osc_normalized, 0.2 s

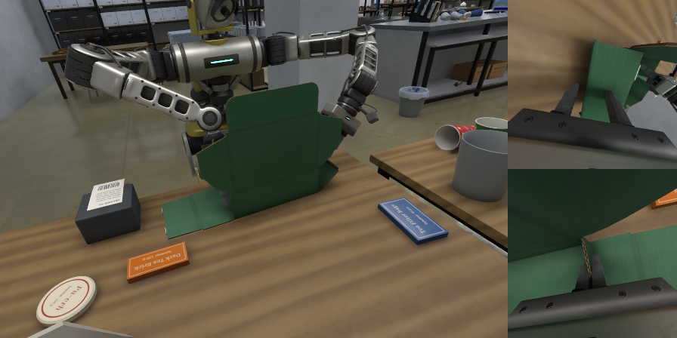R 498 -119 31, 39 1 -92, 2 -100 0, 2. L 442 184 79, 8 -61 -79, -2 -79 61, 50. Base. Camera 1047 -221 448, -82 26 -51, 35 94 -8

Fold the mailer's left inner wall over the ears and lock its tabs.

[0.000, 0.000, 0.000, 0.000, 0.000, 0.000, 1.00, 0.021, -0.164, 0.036, 0.002, -0.109, -0.001, 0.09, 0.000, 0.000, 0.000]
